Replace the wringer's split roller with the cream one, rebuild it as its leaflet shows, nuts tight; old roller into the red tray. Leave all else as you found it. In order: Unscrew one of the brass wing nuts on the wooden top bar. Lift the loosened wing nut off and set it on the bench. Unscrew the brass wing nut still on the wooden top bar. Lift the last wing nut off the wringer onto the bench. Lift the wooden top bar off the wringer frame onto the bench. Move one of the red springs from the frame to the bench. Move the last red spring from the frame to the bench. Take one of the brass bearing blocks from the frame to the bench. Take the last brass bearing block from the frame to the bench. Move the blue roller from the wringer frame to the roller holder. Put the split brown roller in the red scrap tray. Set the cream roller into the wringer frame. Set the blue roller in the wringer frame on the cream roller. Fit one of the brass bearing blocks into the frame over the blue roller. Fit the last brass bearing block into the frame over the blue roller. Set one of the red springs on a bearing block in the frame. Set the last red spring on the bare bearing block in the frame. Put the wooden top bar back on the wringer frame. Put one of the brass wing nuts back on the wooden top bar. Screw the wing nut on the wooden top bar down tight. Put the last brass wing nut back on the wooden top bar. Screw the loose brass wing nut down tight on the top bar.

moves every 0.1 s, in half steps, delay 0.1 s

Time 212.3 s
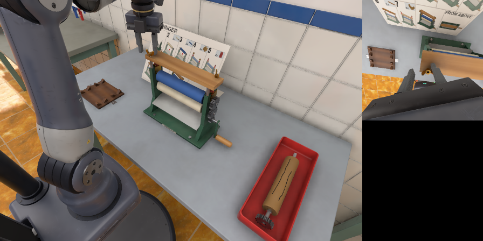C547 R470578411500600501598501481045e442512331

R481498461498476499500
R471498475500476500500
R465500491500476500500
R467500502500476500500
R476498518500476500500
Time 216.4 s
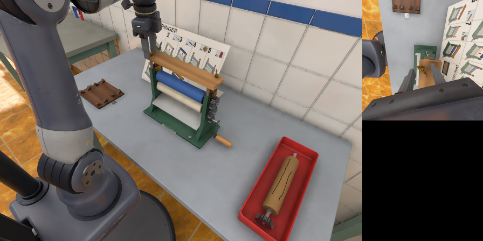C547 R472579411500600500532500595033e442512332

R501498498500500500467
hold
hold
hold
hold
R501500498500508500500
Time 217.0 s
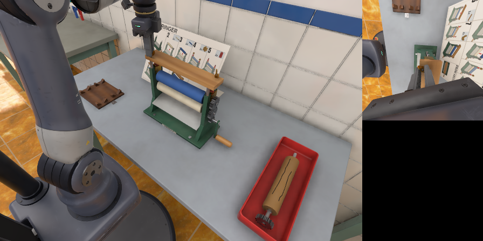C547 R472578411500600500532500595012e442512332

R501500498500536500500
R499500497500564500500
R499500497502576501500
R499500497502578501500
R499500497502578501500
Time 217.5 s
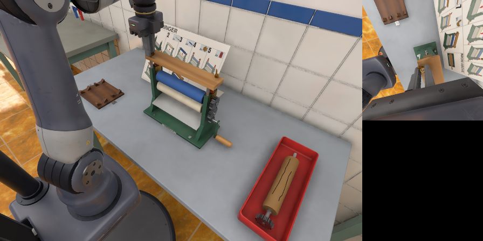C547 R472578411500600500572500570012e442512332

R499500497502576501500
R499500497502560501500
R499500497502546501500
R499500497502540501500
R499500497502536501500
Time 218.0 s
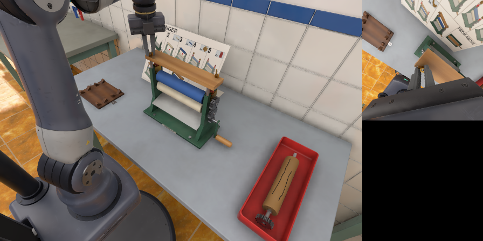C547 R472578411500600500598499521012e442512332

R499500497500528500500
R499500497500520500500
R499500497500514500500
R499500497500514500500
R499500497500516500500
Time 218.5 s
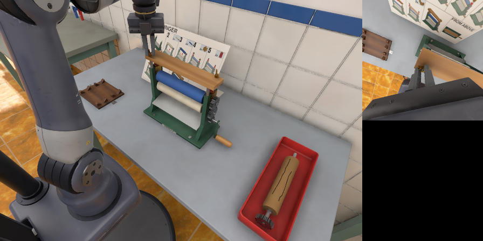C547 R472578411501600500600499502012e442512332

R499500497500516500500
R499500497500514500500
R499498497500496500500
hold
hold
